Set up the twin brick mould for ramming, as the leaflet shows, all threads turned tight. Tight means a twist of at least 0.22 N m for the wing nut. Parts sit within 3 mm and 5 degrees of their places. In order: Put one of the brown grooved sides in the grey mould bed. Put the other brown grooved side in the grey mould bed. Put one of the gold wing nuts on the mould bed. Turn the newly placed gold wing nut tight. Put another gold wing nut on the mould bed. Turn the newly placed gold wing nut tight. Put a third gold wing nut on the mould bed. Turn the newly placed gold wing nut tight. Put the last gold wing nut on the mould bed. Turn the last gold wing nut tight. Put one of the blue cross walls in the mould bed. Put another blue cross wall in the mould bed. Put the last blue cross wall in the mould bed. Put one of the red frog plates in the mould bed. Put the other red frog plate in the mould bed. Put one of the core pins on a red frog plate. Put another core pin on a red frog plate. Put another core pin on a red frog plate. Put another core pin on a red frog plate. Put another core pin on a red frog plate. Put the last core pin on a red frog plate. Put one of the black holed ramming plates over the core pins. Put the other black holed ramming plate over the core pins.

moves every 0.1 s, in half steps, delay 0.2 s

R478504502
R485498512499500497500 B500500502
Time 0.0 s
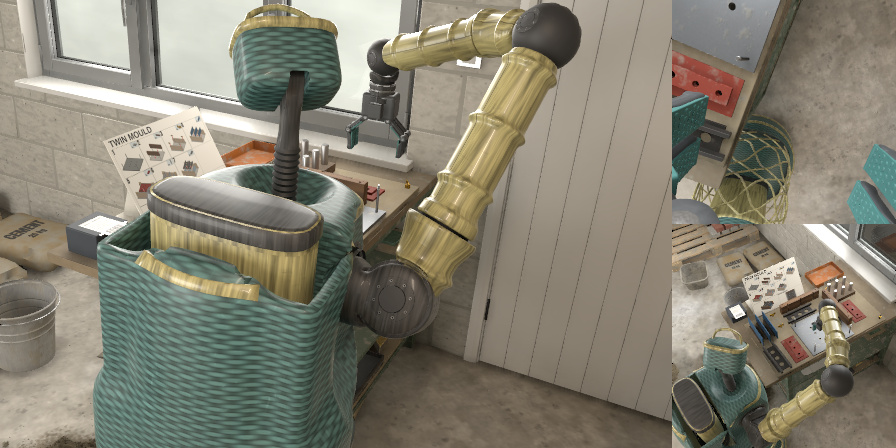C526 R531638654498600500594502465112e574543564

B500500507
B500500515
B500500523
R496496511 B500500531
B500500537
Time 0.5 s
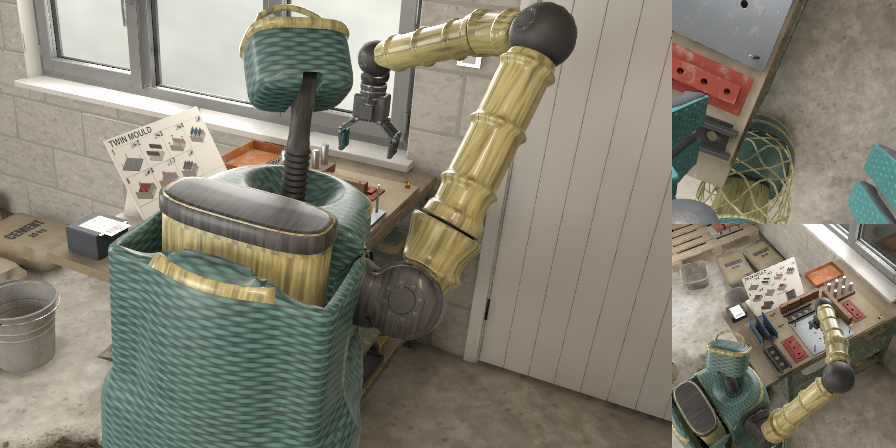C526 R523638656498600499595501470112e567543572

B500500543
R507496509 B500500550
R512496509 B500500556
B500500561
B500500565
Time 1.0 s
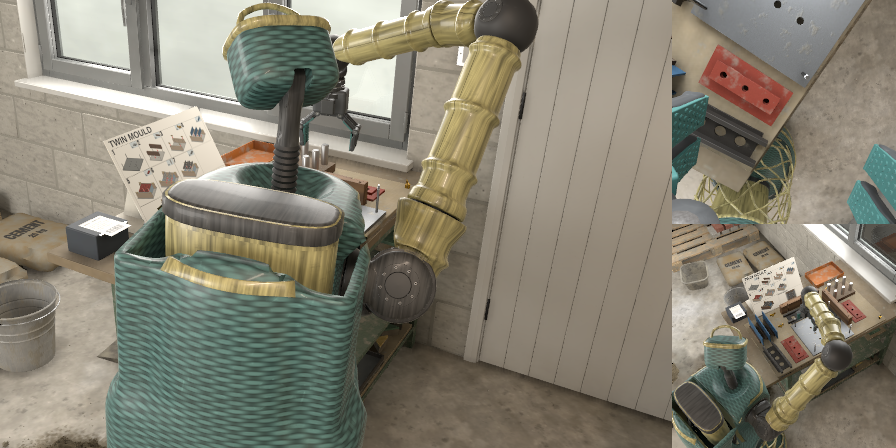C526 R495639665500600499599500487112e558543588

B500500570
R518496504 B500500574
B501500577
B501501580
R446510508 B502502583
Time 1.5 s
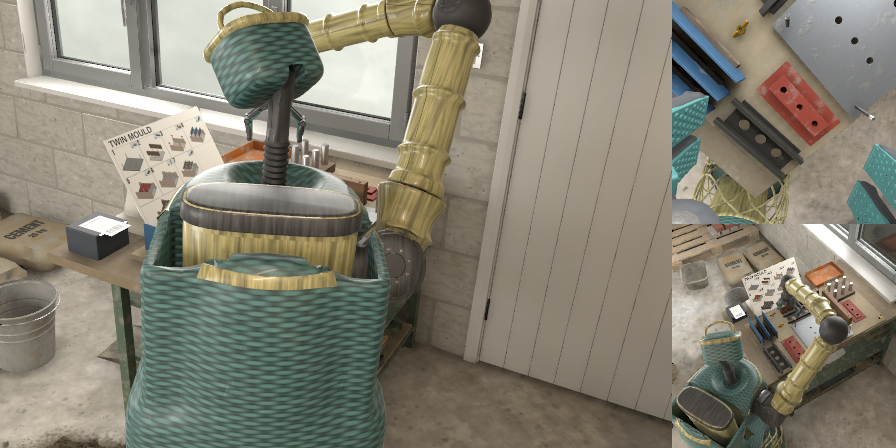C526 R463637668497600499599503513112e539543609

B501502584
B499502586
R464506499506496489500 B500502584
R466516500509494486500 B505502571
R493512506 B510502558
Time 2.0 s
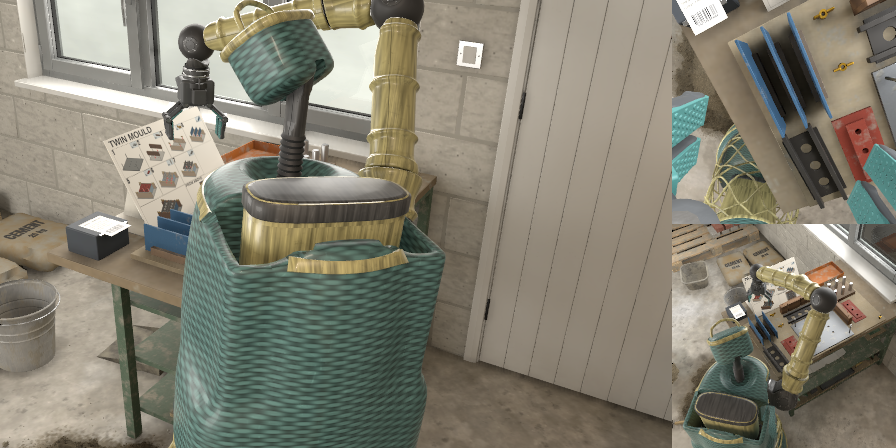C526 R403637654497600497589504546112e496543628

R519510530 B511501552
R515516563 B513500545
R524514590490504503500 B510500557
R535522579487504506500 B500500574
B496500574
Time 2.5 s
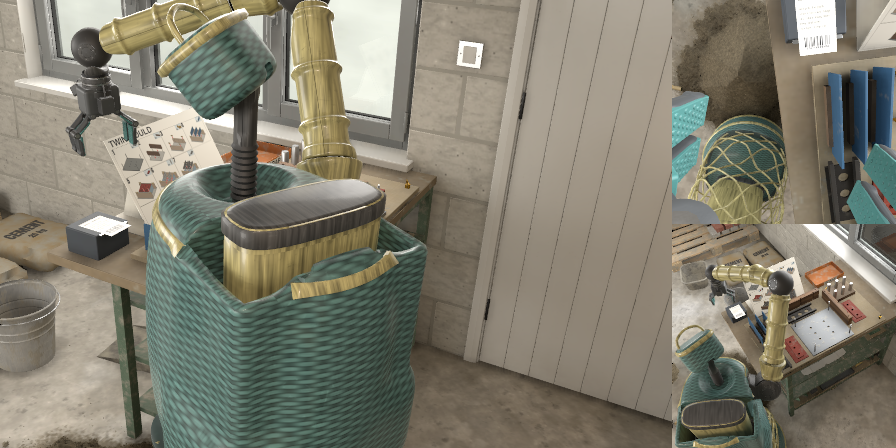C526 R368635632502600503574497567112e468548642

B495500566
B495500558
B496500549
B497500541
B496500539
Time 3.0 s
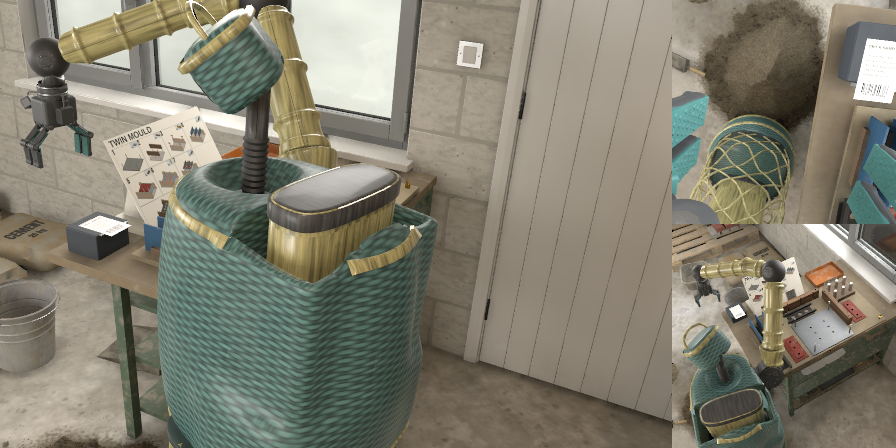C526 R346641620500600496558504582112e436550642

R496478464 B494500539
B489501539
B488501532
B498501508
R519490546 B502500500
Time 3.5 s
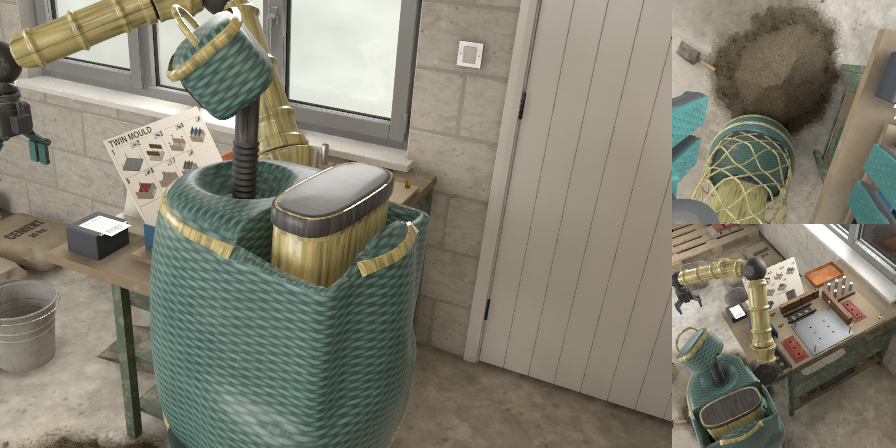C526 R334639595501600500548499588112e427549637

B501500501
B497500508
B492500516
B487500523
R509482471 B481500529
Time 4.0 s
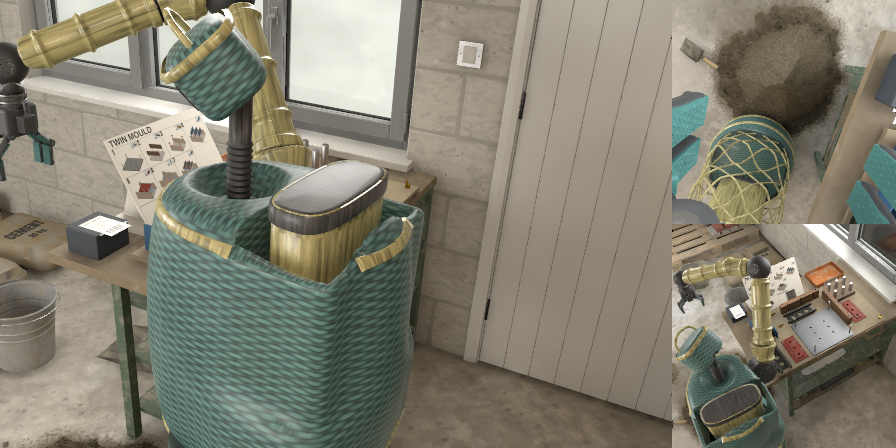C526 R335640599501600497546502589112e432548638

B476499534
B473499540
B470499544
R545480529 B466498549
R529484513499500504500 B462498553
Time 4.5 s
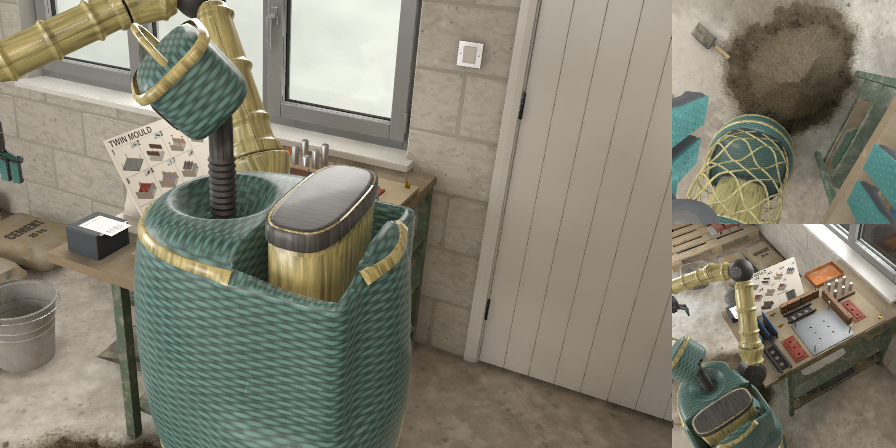C526 R337639568501600499531501595112e437547633

B459498556
R472510443 B458498562
B456497567
B453497570
B450497571
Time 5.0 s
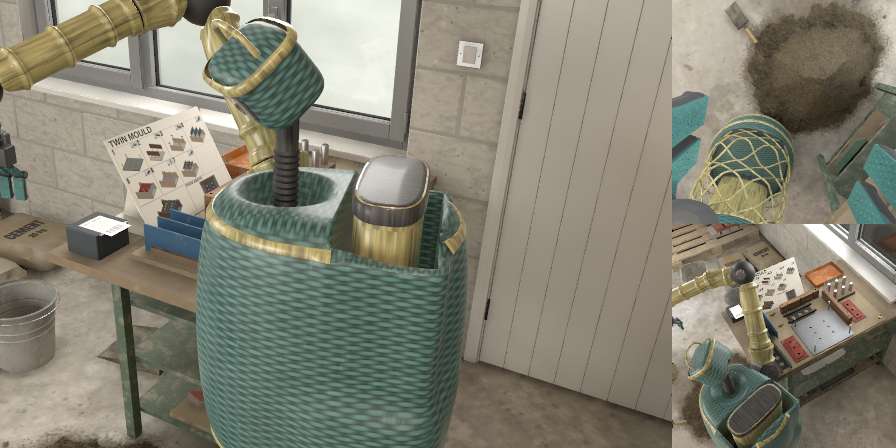C526 R349638535501600498511502599112e429544604

B448497574
B447496578
B445496579
R493504530 B444496580
B443495583
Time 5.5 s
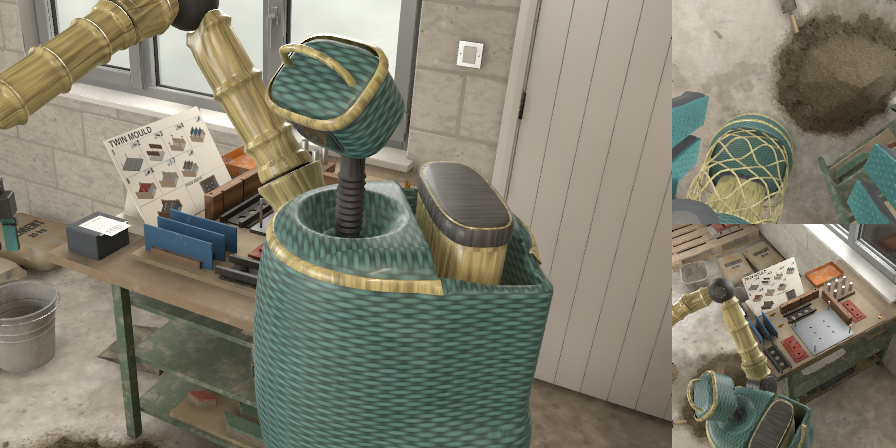C526 R375638490501600499482501598112e432545589

B442495586
B442495584
B442495584
B441495584
B441495583
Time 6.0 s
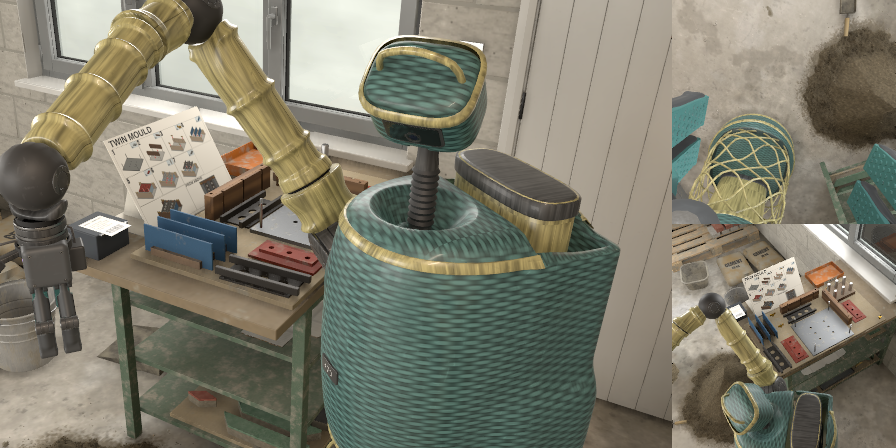C526 R420638446500600501451499587112e441545560

B442495583
B443495583
B444495581
B445495579
B446495577
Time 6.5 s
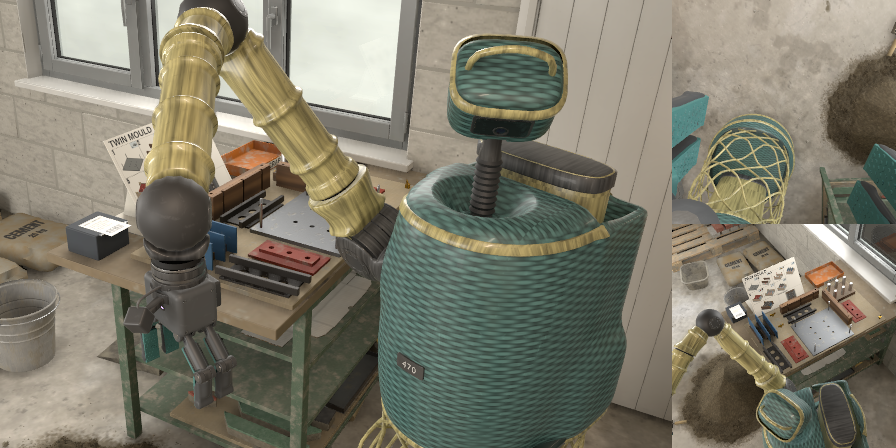C526 R471638427501600501426500568112e456545541

B448495573
B450496570
B453496566
B455496563
B457497558
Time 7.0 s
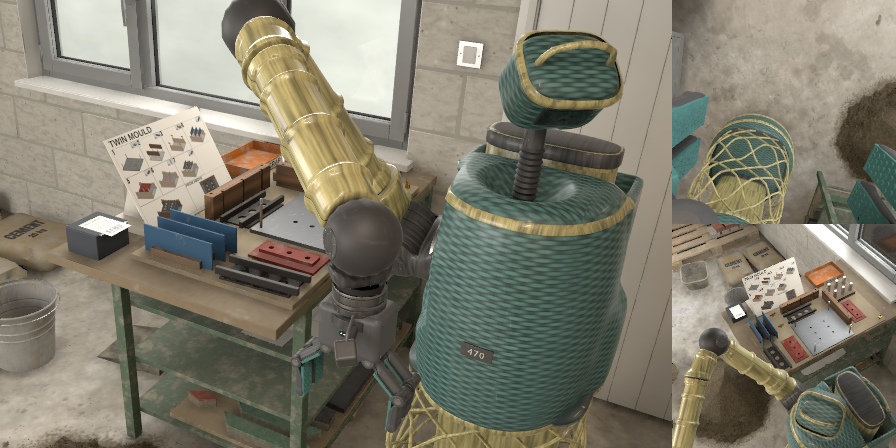C526 R522638423501600501410501544112e475545528

B460497553
B463497549
R498500499 B466498544
B469498538
R497500501 B473499534
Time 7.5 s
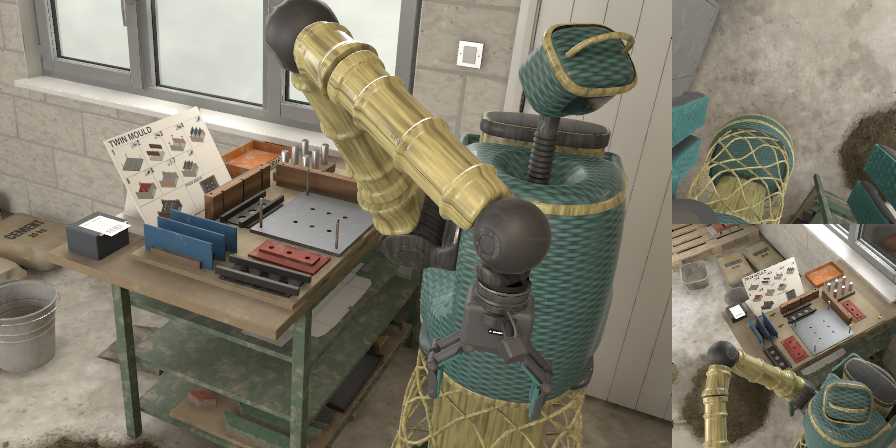C526 R560638430501600501403501523112e492545522

B476499529
B479499525
B483499520
B487499515
R496500499 B491499511
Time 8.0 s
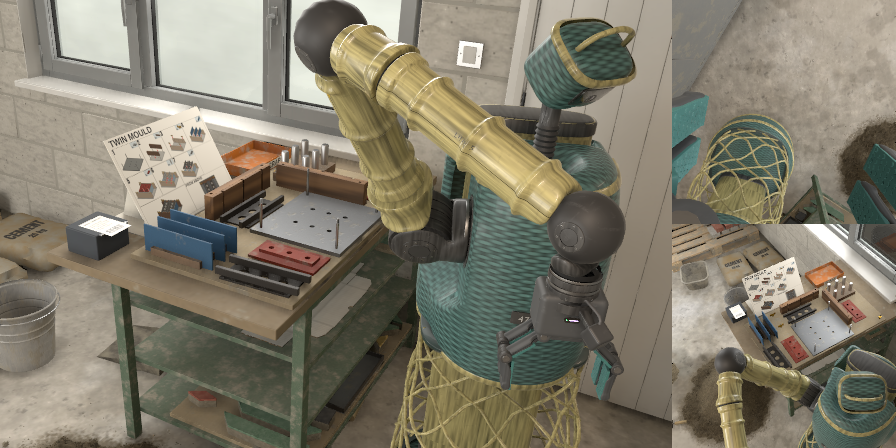C526 R581638438501600501401501511112e502545521

B495500507
hold
hold
hold
hold
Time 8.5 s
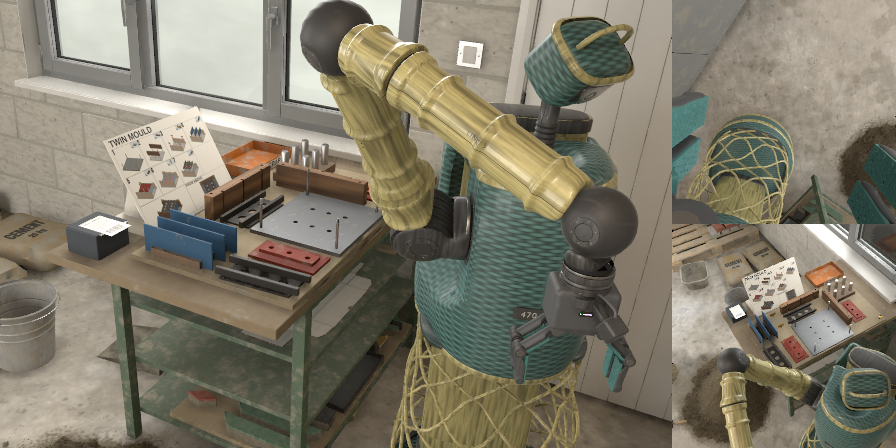C526 R583638440501600501400501509112e503545521

hold
hold
hold
hold
hold
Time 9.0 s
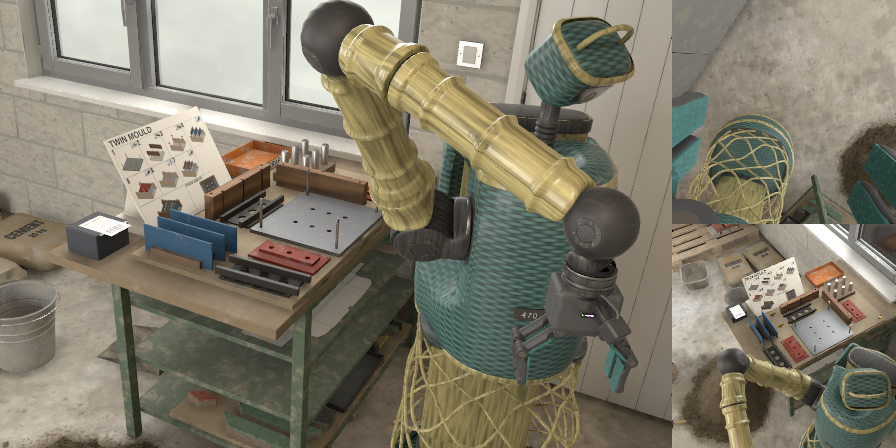C526 R584638440501600501400501508112e503545521

B500500498
B500500495
B500500490
B500500484
B500500478
B500500473
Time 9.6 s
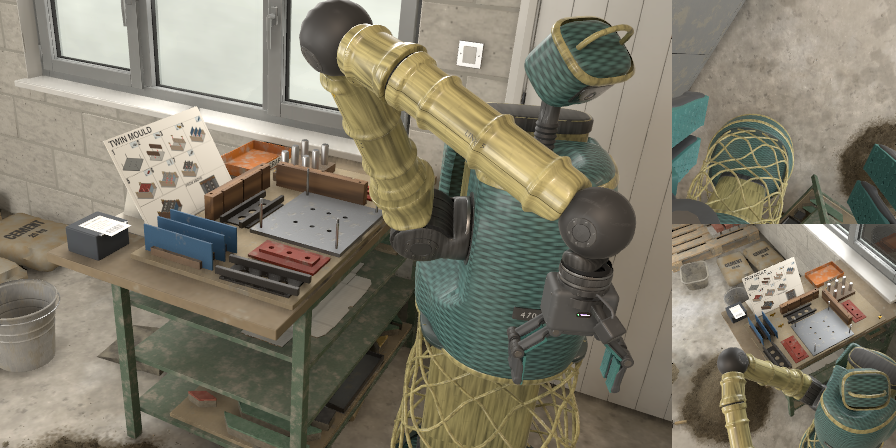C526 R581638440501600501401501510112e501545524

B500500469
R497500501 B500500464
B500500459
B500500454
B499500450
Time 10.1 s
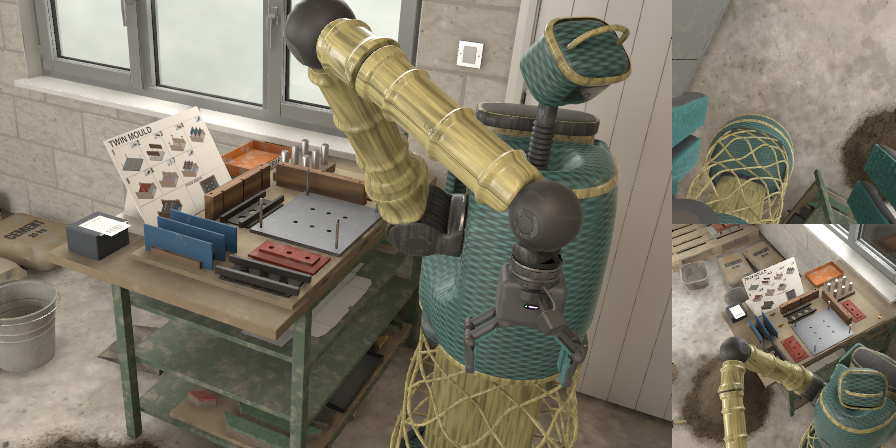C526 R563638444501600501402501522112e493545538

B499500446
B500500441
B500500437
B500500435
B500500431
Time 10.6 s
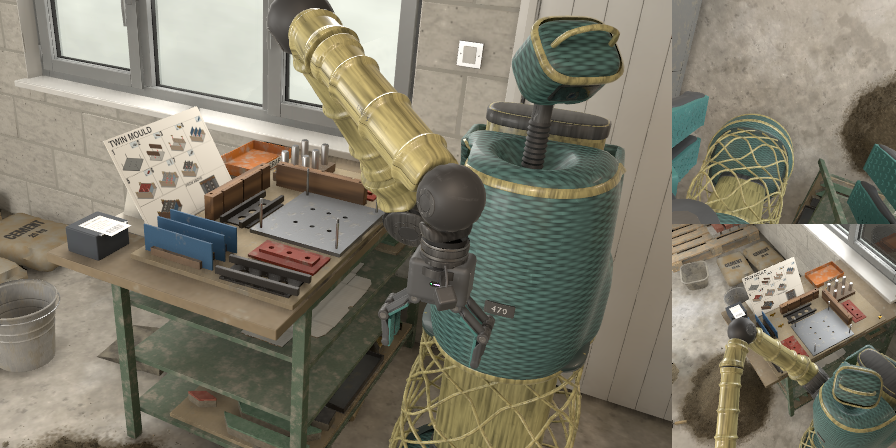C526 R534638457501600500409501541112e485545564

B499500428
B499500425
R499498502 B500500422
B500500420
B499500419
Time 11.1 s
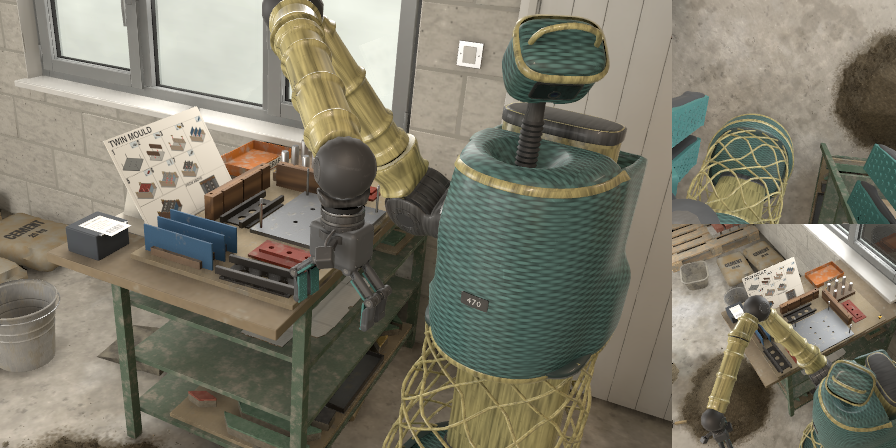C526 R501638482501600500423501564112e482545599

B499500417
B499500415
B500500414
B500500414
B500500414
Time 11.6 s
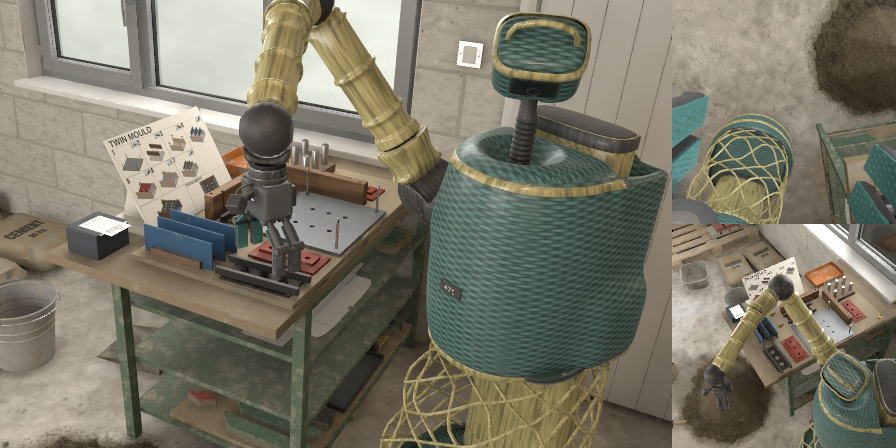C526 R472638521501600500447501585112e490545639

B499500414
B499499414
B500499414
B500499415
B499499417
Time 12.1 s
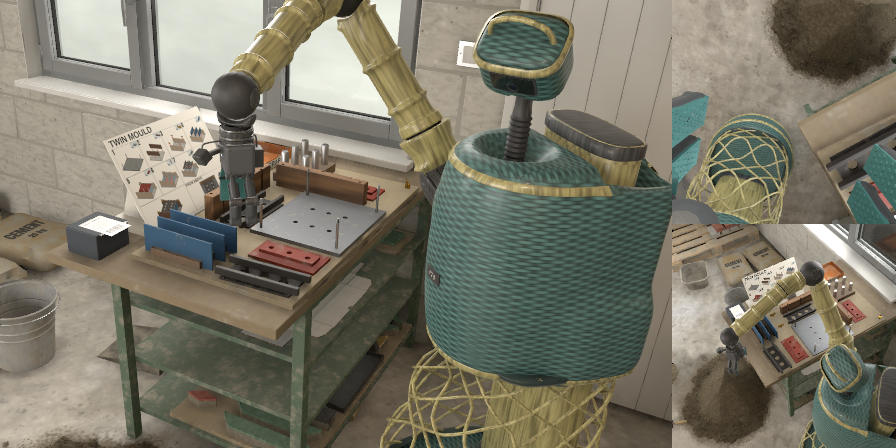C526 R457638569501600499477501597112e512545675

B499499419
B500499420
B500499422
B499499426
B499499429
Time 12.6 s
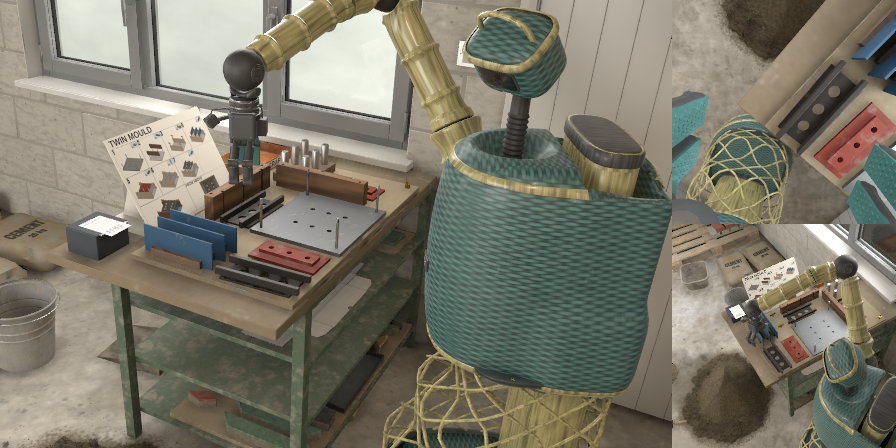C526 R458638617501600499508501600112e542545700

B499499431
B499499434
B500499438
B500499442
R499500497 B499499447
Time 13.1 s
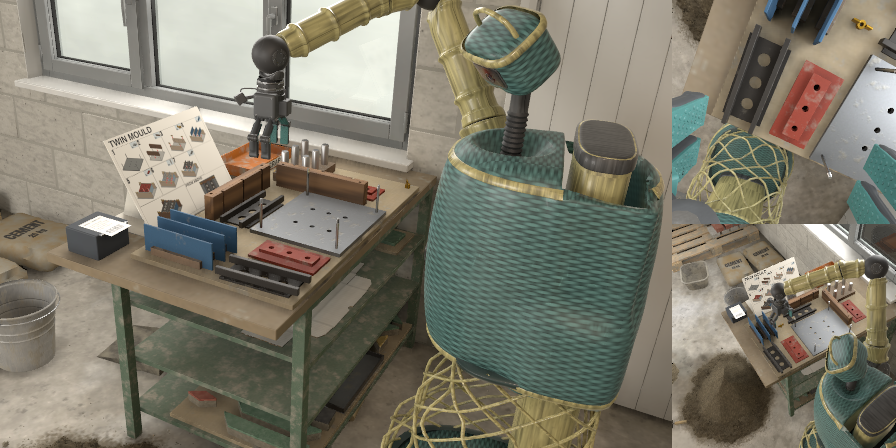C526 R470638656500600499534501594112e572545714

B499499451
B499499454
B499499459
B499499464
R499500497 B500499469
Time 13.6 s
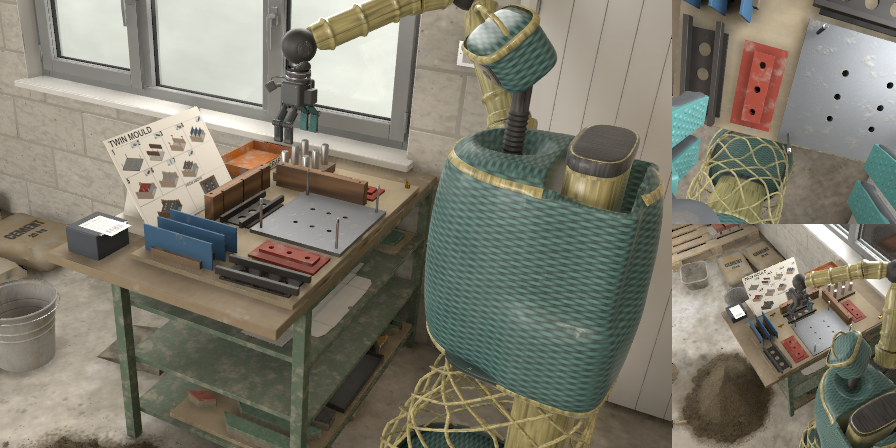C526 R484638681500600499551501586112e594545719

B500499474
B499499480
R499500497 B499499485
B500499489
hold
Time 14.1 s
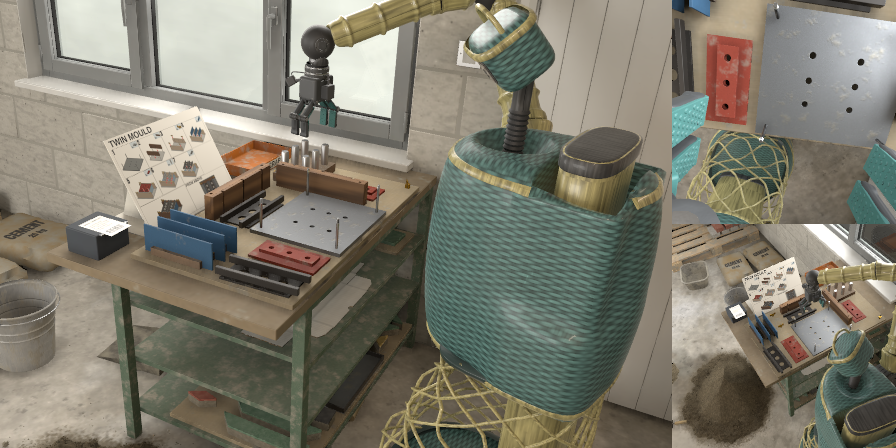C526 R494638693500600499559501581112e606545719

R498500499
hold
hold
hold
R500520534500498500460 B500500500
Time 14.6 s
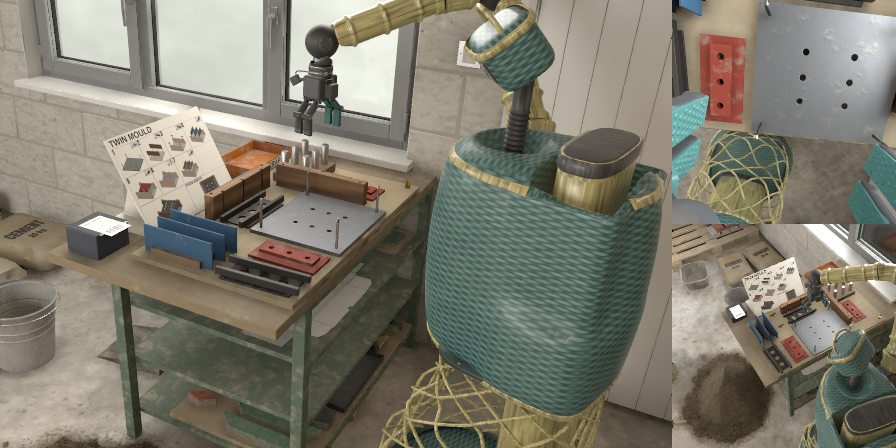C526 R495638694500600499560501580112e607545719

R502540569500496500460
R503552591500494500460e505536549
R503554595500494500464e507540551
R503554595502494501500e505540549
R503556595502494501500e504540546
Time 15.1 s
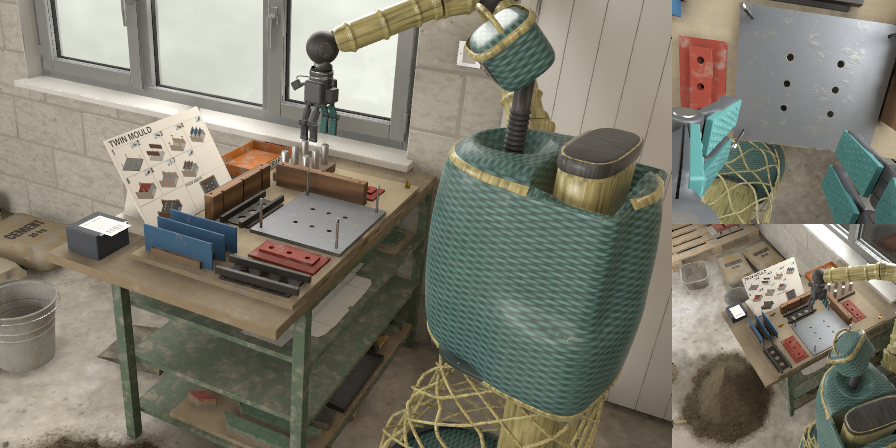C526 R496647709500600498558501582065e608552729

R503556597502492501500e503542544
R504556598502492501500e503542544
R503554595503494499500e502542541
R503554595502494501500e501542539
R503556595502494501500e501544537
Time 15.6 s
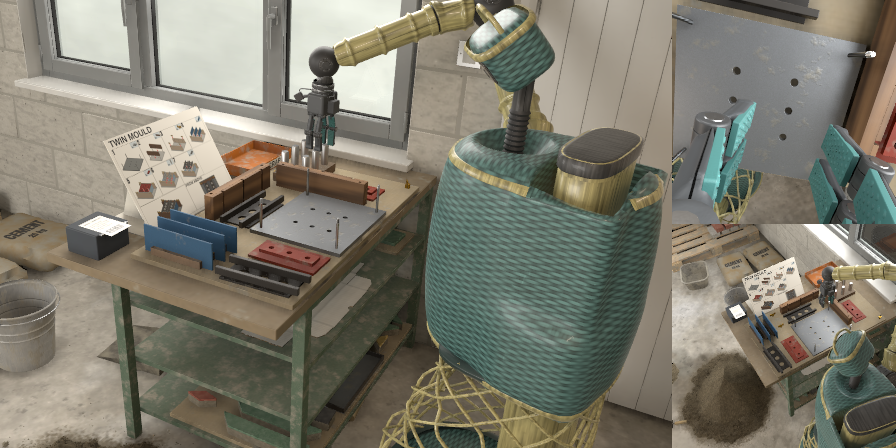C526 R497662735500600499552501585056e609564741

R503556597502494501500e499544536
R503556595502494501500e496546535
R503556591502494501500e495544532
R502558575503494499500e491542529
R502556558
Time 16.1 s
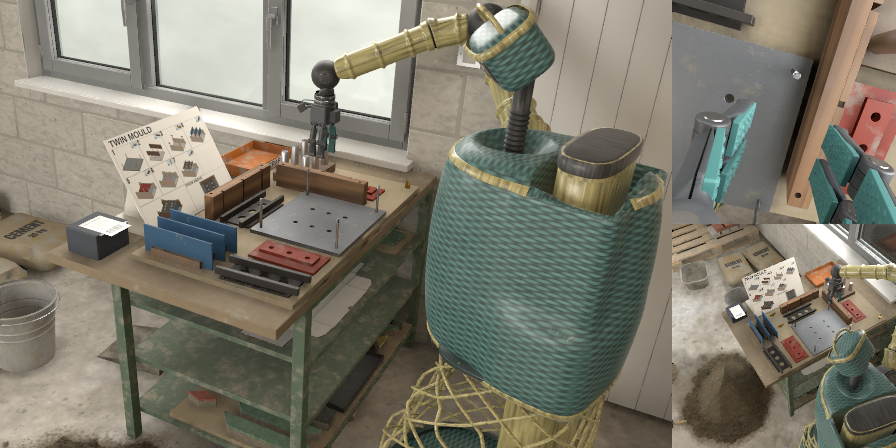C526 R498677762500600499547501588056e609577751

R499534532502498501500
hold
hold
R500498496
hold
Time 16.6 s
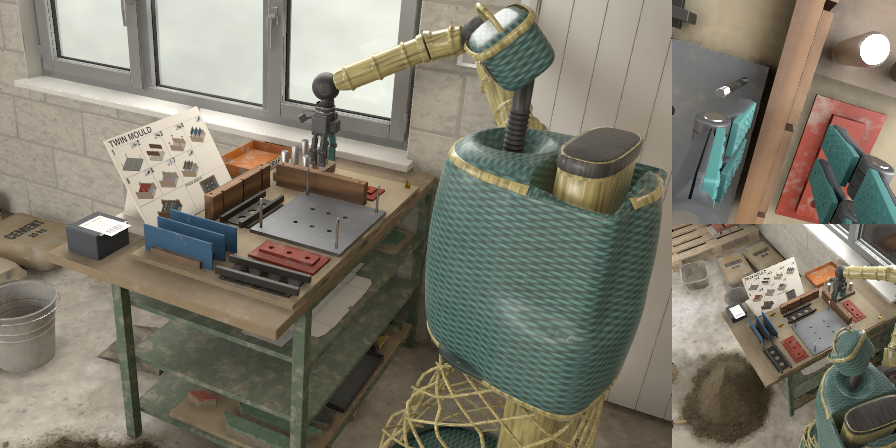C526 R499687772500600500545500589056e607582754

R500500500
R500498500500500500492
hold
hold
hold
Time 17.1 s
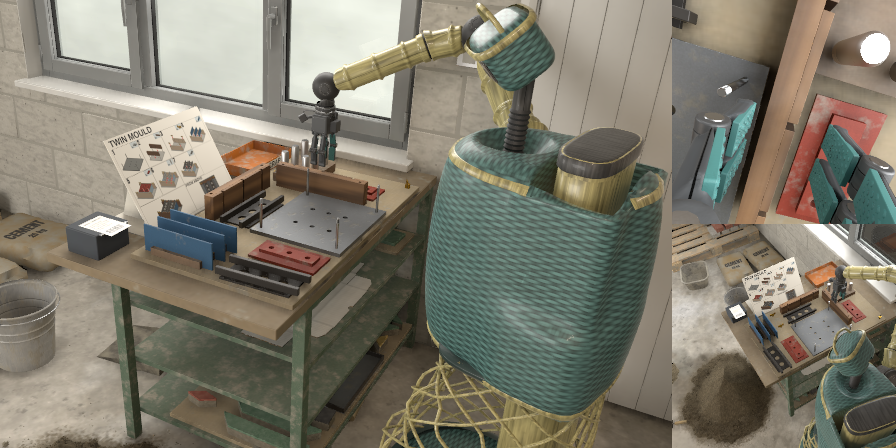C526 R499687772500600500545500589050e607582754

R499518497
R496552494
R493574495e475528510
R496570499e479530511
R500548500e488520508
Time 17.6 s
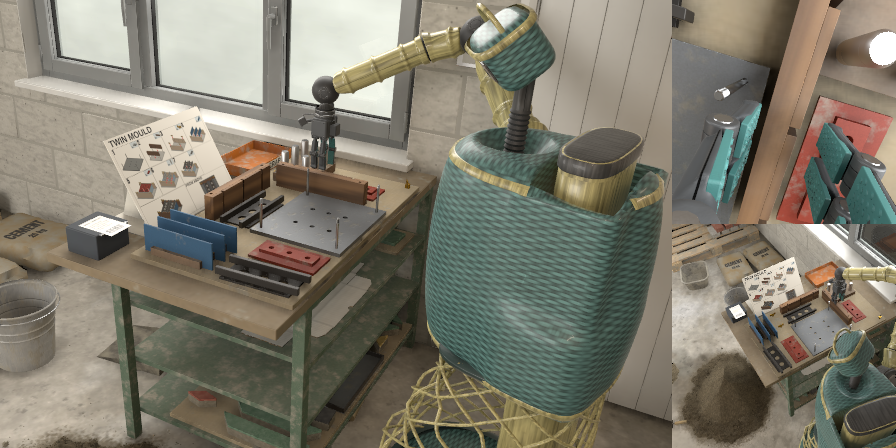C526 R498694771500600500545500589048e604585756

R501520498e496508505
hold
hold
hold
R500498500500500500460
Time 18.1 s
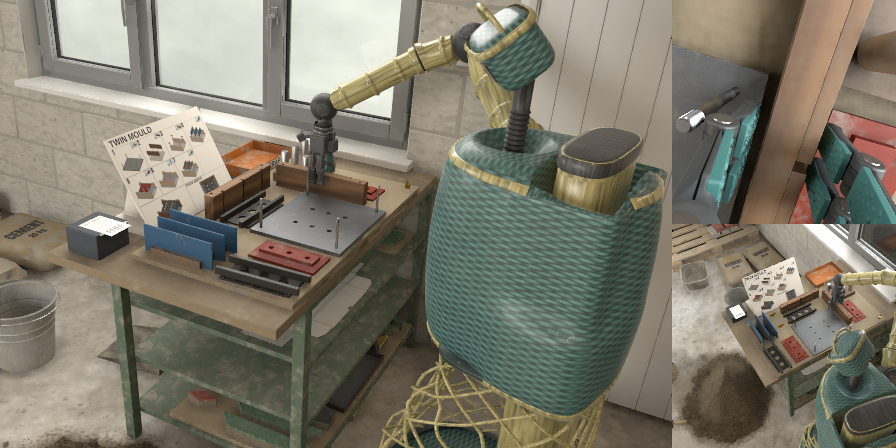C526 R498702771500600500545500589048e602588757

R500498500500500500460
R500498500502500501460
R500498500502500501490
R500480500500500500490
R500448500500500500490
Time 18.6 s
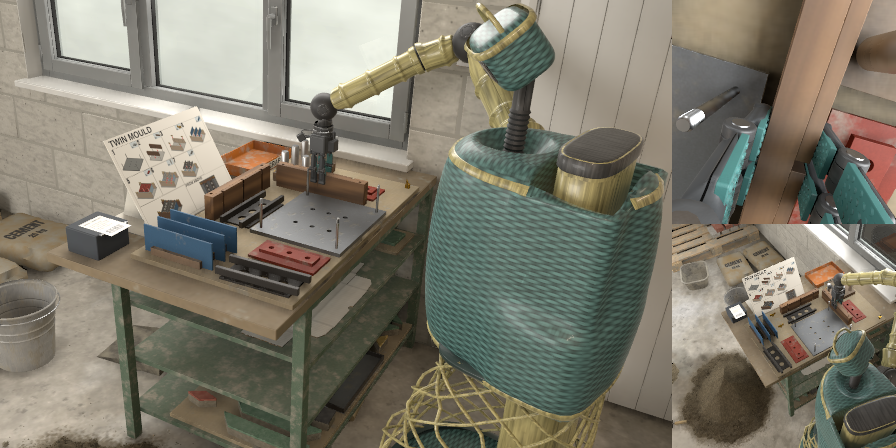C526 R498702771500600500545500589032e602588757

R500414496502498501500e526468486
R502394490502496501500e531466486
R506396477500486500500
R515406459500472500500
R526428435500458500500
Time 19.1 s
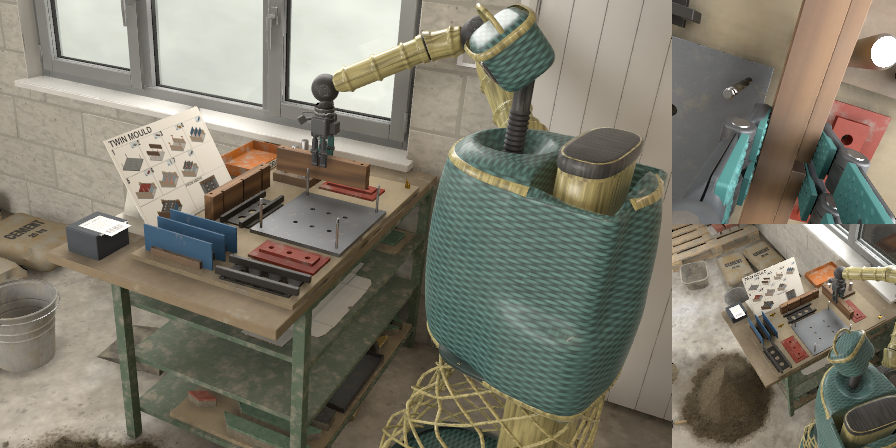C526 R499682770500600500540500591032e609580753

R536450415500446500500e550486497
R540472404498438499500e547498505
R541488402498434499500e540500506
R541496400498434499500e535502504
R542496398498434499500e530504505
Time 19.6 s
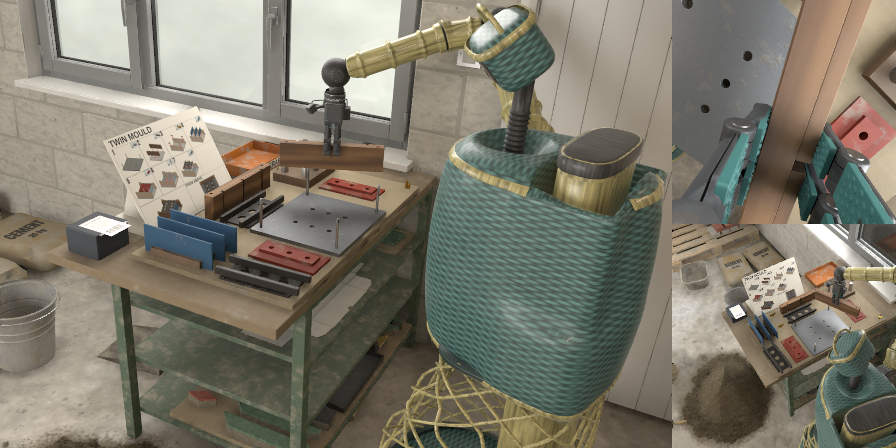C526 R507671748500600500490500599032e621576752

R544498399498434499500e526504503
R544498399500434500500e520504503
R541498400501436498500e513506505
R540498404499438497500e508504503
R537504411498442499500
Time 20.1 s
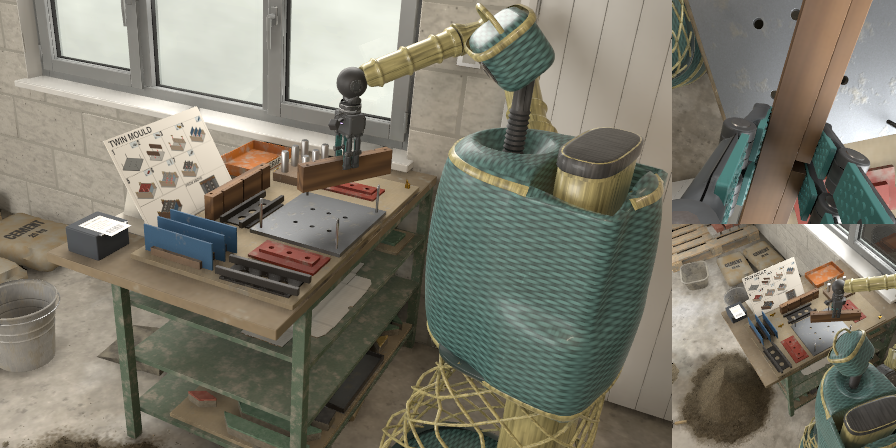C526 R518671721500600501434499575032e628576753

R533512423498450499500
R523512444498464499500
R510506474
hold
hold
